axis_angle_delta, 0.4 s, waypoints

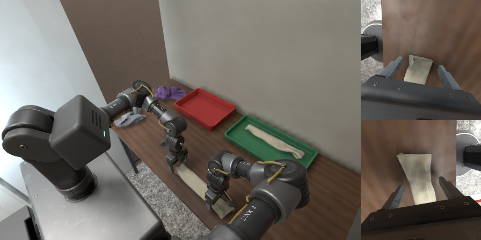R 424 -82 860, 0 -1 -100, -100 -1 0, 90. L 430 186 862, 0 0 -100, 100 1 0, 90. Base. Camera 98 -310 1755, 44 58 -68, 73 -67 -9

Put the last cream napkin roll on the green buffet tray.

right position: -0.1 0.0 -2.8
left position: 0.0 -0.1 -2.8; rotation: -0.65 0.75 0.13 0.6
base: 0.0 0.0 0.0
